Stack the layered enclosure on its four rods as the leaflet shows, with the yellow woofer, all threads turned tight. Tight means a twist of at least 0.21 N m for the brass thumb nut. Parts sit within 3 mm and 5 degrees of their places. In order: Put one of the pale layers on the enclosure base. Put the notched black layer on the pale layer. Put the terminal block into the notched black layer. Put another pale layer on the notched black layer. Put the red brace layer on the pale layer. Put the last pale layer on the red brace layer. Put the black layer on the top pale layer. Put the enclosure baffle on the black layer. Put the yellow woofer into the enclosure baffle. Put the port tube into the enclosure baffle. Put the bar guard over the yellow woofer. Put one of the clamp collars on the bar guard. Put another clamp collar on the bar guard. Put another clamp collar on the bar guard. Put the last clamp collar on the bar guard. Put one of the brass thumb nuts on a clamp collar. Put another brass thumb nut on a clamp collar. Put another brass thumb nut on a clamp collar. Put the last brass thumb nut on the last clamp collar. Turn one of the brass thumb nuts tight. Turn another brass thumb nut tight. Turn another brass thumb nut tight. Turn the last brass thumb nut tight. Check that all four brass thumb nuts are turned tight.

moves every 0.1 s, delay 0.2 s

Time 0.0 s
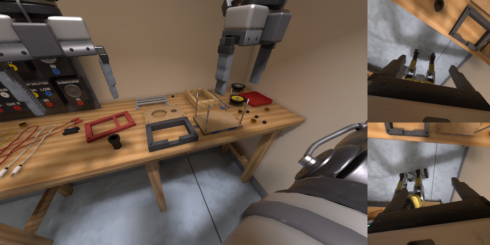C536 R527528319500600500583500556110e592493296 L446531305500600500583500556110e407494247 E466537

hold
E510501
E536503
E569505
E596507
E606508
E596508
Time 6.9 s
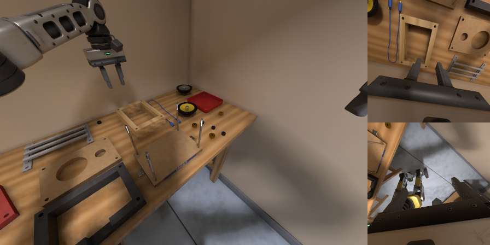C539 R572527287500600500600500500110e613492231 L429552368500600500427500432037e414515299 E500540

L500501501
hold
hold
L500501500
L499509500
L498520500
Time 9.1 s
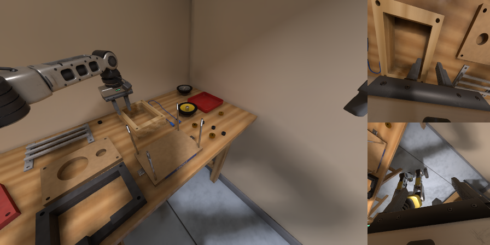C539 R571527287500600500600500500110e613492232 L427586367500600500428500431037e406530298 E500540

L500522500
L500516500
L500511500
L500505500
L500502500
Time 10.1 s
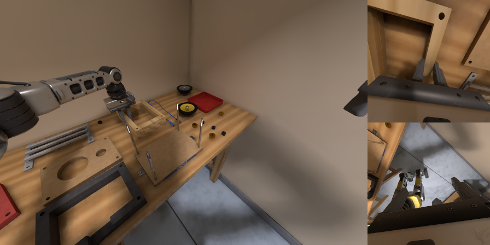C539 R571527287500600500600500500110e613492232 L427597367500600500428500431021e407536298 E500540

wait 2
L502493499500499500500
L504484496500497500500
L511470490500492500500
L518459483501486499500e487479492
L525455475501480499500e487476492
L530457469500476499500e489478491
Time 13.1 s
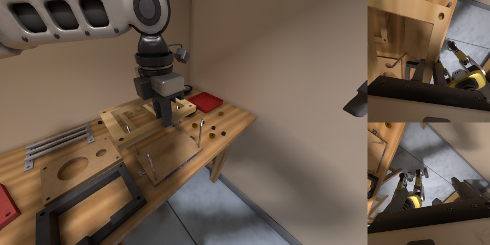C539 R571527287500600500600500500110e613492232 L483554313500600500566500425021e413506295 E500540

L517511504
L521514506501499501500
L520515505
L515515503
L507512502
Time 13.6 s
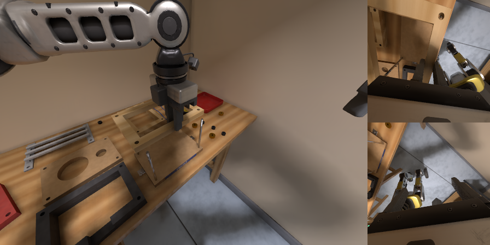C539 R571527287500600500600500500110e613492232 L492560315500600500566500425021e421508299 E500540

L502510501
L500508500
L500506500500500500500
hold
hold
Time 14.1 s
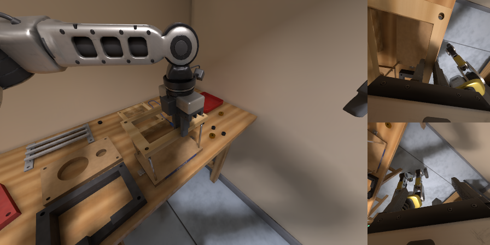C539 R571527287500600500600500500110e613492232 L494566315500600500566500425021e423511301 E500540

hold
L500502500e500497499
L500506500
L500511500
L500514500
L499513500
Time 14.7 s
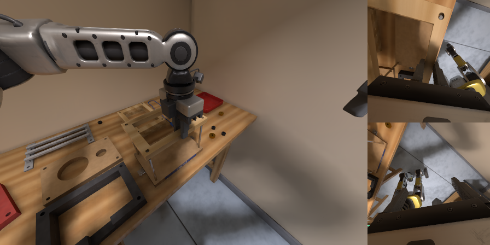C539 R571527287500600500600500500110e613492232 L494569315500600500566500425021e423511301 E500540

L500510499
L500507499
hold
hold
L500503499
L499499499
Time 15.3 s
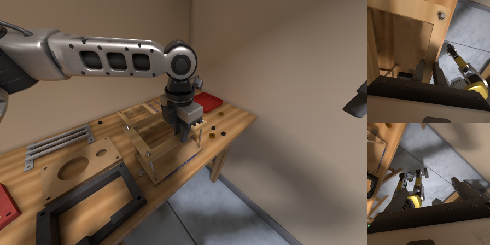C539 R571527287500600500600500500110e613492232 L494571316500600501566501425021e423513302 E500540

L498500499
L498501500
L499500499
L501500498
L502499498
L502499500
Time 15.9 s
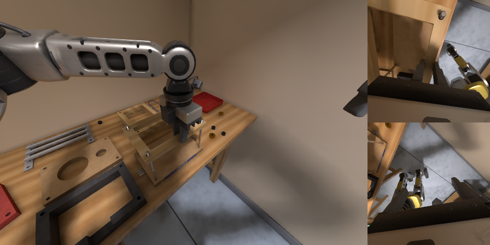C539 R571527287500600500600500500110e613492232 L493572315500600500566500425021e422513301 E500540

L502499501
L501499502
L500499502
L498499502
L499501501
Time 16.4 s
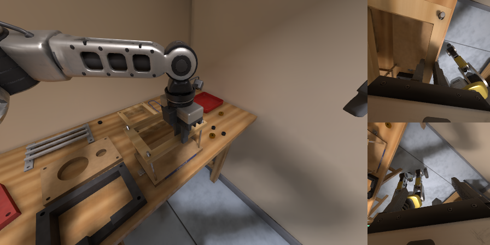C539 R571527287500600500600500500110e613492232 L494572315500600500566500425021e423513302 E500540

L500503499
L500503499
L500502500
L500501500
hold
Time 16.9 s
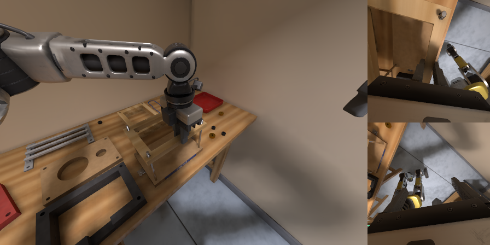C539 R571527287500600500600500500110e613492232 L494573315500600500566500425021e423514302 E500540

hold
L500504500
L500509500
L500517500
L500523500e501508502
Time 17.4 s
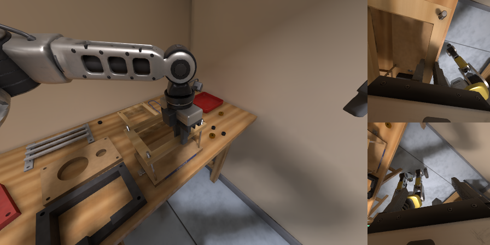C539 R571527287500600500600500500110e613492232 L494575315500600500566500425021e423515302 E500540

L500528500e500509502
L500528500
L500529500
L500529500
L500527500
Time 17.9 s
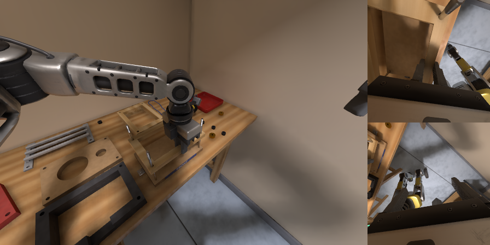C539 R571527287500600500600500500110e613492232 L494588315500600500566500425021e424521304 E500540

L500523500
L500516500
L500510500
hold
hold
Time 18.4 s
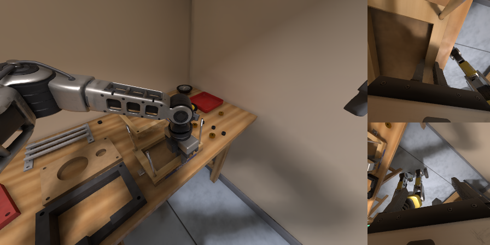C539 R571527287500600500600500500110e613492232 L494601315500600500566500425021e425528305 E500540

hold
L500500500500500500515
hold
hold
hold
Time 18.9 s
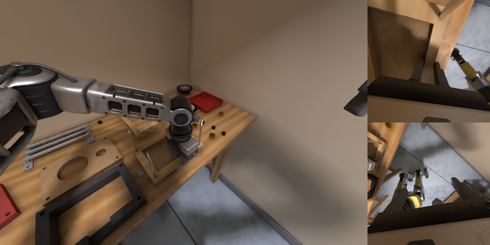C539 R571527287500600500600500500110e613492232 L494601315500600500566500425036e425528305 E500540

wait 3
R501500500500501501500
R503501500501503502500
R505502499501504502500
R506503499501505503500e504507494
R507503500501507505500e505509492
R507504500501509506500e508514492
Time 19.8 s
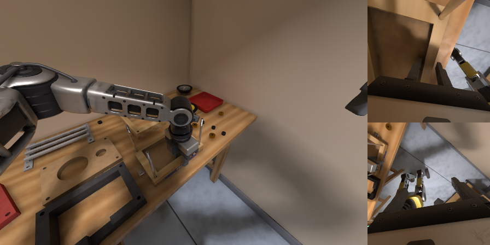C539 R573527286497600501600503496110e615495230 L494601315500600500566500425036e425528305 E500540

R508506500501510507500e509517493
R508508500501510508500e510521492
R507509500501510509500e511525494
R505511501500510510500e510525496
R503512503499510510500e510527499
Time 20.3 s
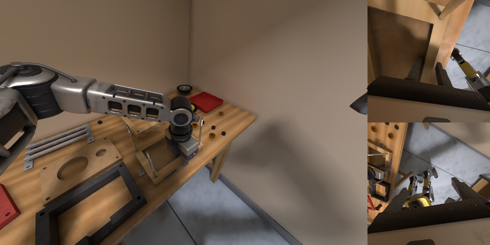C539 R577531287484599505596516479110e620505226 L494601315500600500566500425036e425528305 E500540

R500513505499509511500e509529503 L499501500
R496514507499508511500e509532506
R491514508498507511500e507530511
R487513509497506511500e505528516
R483512510496504510500e505528521
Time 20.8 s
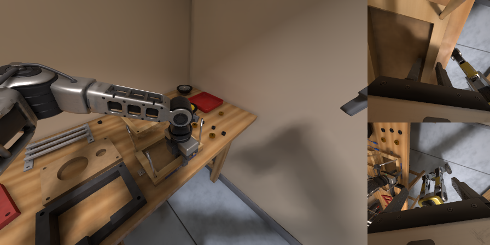C539 R577538289465593507586535462110e625522229 L493601315500600500566500425036e424528305 E500540

R479511510495502509500
R475510511495501507500e499521529 Le500500499
R471508511495500505500e497517532 Le500500499
R468506510496498503500e495510534 Le500500499
R468505508496498500500e493504536
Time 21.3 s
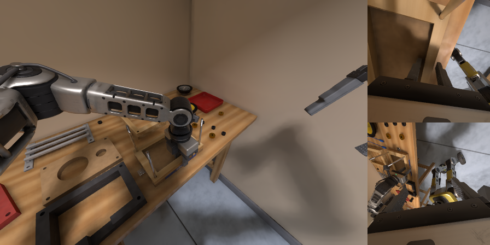C539 R565545295450587502577545454110e625535243 L493602315500600500566500425036e424528305 E500540

R468503507495498498500e491500537
R468502505496497496500e488494536 Le501499500
R469502503497497494500e487489533 Le501500500
R471503501498498493500e485484530
R474503501499499491500e485480527
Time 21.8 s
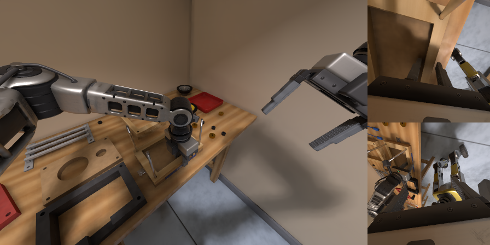C539 R548547298453588492580539454110e619533263 L493602315500600500566500425036e425528305 E500540

R478503500500500489500e484476524
R481503499500500489500e484477521
R484503499501501489500e483476518
R488503500502502489500e484476514
R491503500502502489500e485475510
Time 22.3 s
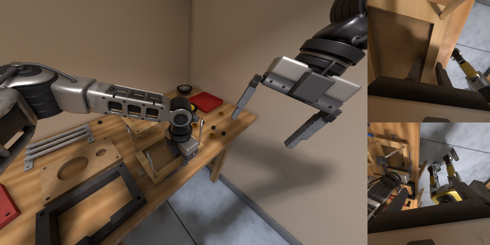C539 R535548299471595491587522455110e611521276 L493601315500600500566500425036e425528305 E500540

R494503501503503489500e486476507
R496503501503503490500e487478505
R498502501503503491500e489481503
R499502501503502493500e491484502
R500501501502502494500
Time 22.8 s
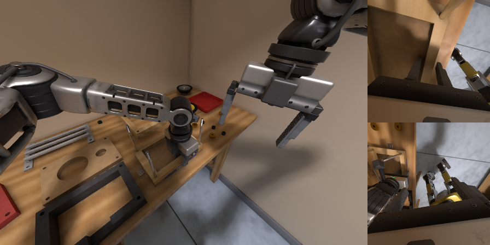C539 R531549299491600496587506451110e603508280 L493601315500600500566500425036e425528305 E500540

R500501501501502496500e494490500
R501501501501501497500
hold
hold
hold
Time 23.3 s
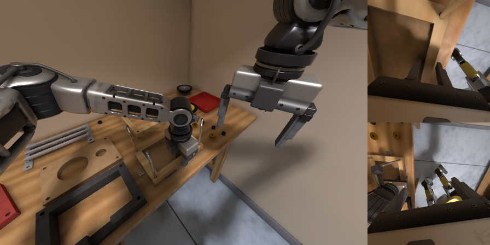C539 R531550299500600500586500448110e600504280 L493601315500600500566500425036e425528305 E500540

L500492500
L498481499500499500500
L490469499500497500500e486480494
L479460498500493500500
L466458496500488500500
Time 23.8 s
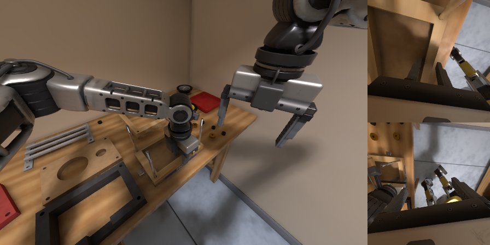C539 R531550299500600500586500449110e600504280 L493597315500600500567500425036e424526304 E500540

R498499501500501500460 L455461494499485500500
R491500503500504500460 L447463494499483500500
R481501506500507500460 L444465493500481500500e451486466
R465502511500513500468 L443466493500480500500e454488462
R450502516500520500500 L442466494499480501500e458493460
